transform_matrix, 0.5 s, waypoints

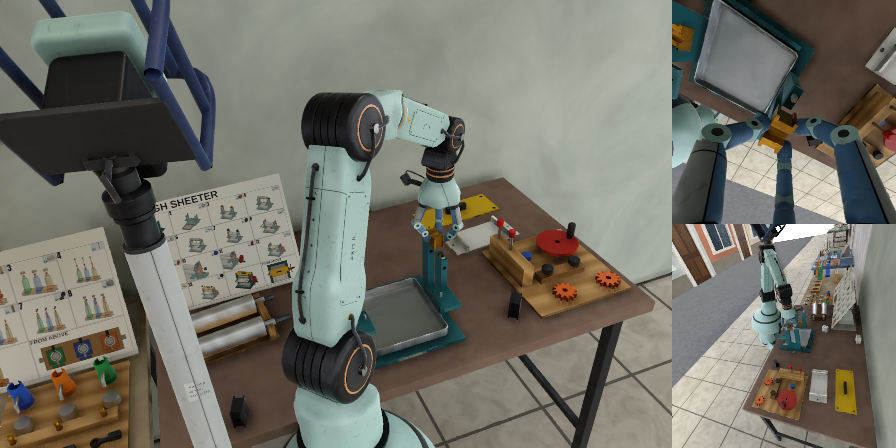R 285 -347 234, -1 3 -100, 3 -100 -3, 26, tips 0 -26 147, 16 10 144, -16 10 145. Base. Camera -629 100 978, 80 -18 -57, -29 -95 -10
matrix: 0.999 0.031 -0.013 0.285 0.031 -0.999 0.028 -0.347 -0.012 -0.029 -1.000 0.234; gripper: 0.026; thumb: 0.000 -0.026 0.147; index: 0.016 0.010 0.144; middle: -0.016 0.010 0.145
base: 0.000 0.000 0.000

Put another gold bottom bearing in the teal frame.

matrix: 1.000 0.023 -0.002 0.285 0.023 -0.986 0.167 -0.346 0.002 -0.167 -0.986 0.156; gripper: 0.011; thumb: 0.000 -0.010 0.140; index: 0.016 0.001 0.142; middle: -0.015 0.000 0.142
